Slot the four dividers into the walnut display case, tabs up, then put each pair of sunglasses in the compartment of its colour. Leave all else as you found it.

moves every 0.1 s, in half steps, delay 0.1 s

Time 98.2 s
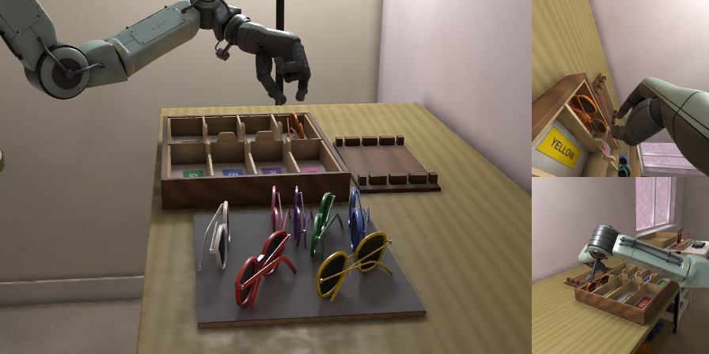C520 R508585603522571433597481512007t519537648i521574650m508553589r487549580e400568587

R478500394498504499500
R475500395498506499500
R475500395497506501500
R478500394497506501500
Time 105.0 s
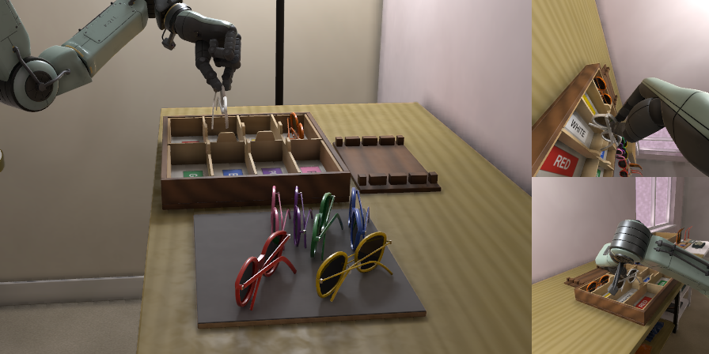C520 R476582612517570430598482506000t520543649i523560650m508554576r486552567e384574586

R501566498
R501550498
R500534500t503512496i500498498
R498516499
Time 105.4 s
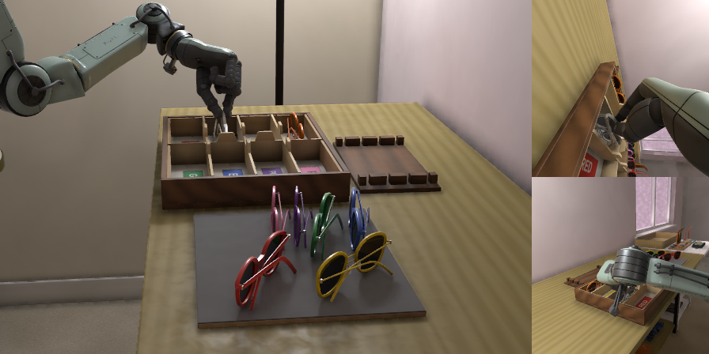C520 R476595612517570430598482506000t520543648i523560650m508554576r486552567e382576583

hold
hold
hold
Rt502506499i500498500
Rt501500500i500501500
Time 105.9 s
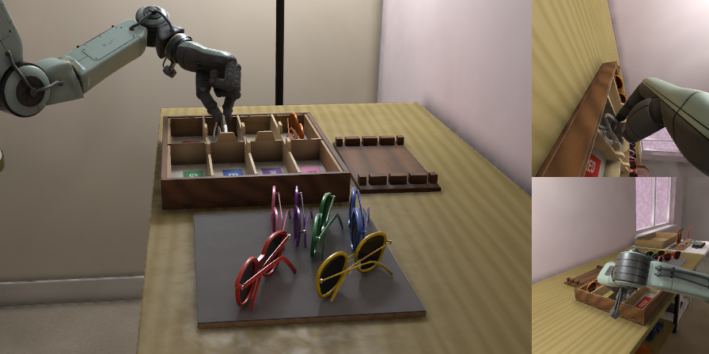C520 R476596612517570431598482506000t519544648i523561650m508554576r486552567e381576582

Rt500499500
hold
Rt500499500i500500501
Rt501499500
